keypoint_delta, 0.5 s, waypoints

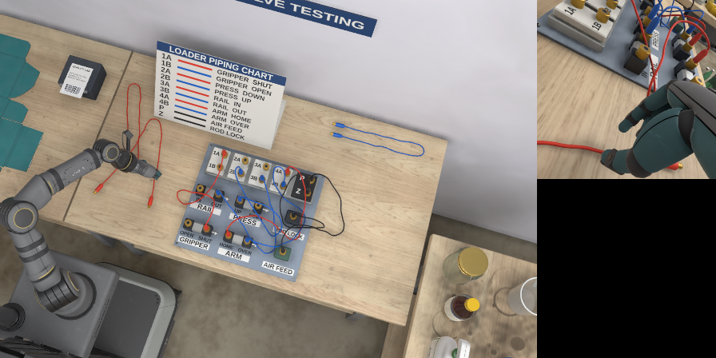R -347 1914 603, 7 97 22, 85 6 -52, 14, tips 13 21 105, 12 58 105, 6 36 62. Base. Camera 1957, 2 96 29, 100 -2 0

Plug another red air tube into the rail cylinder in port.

R508461511416487461404499486t500505500i500495500m500500501 B500500500
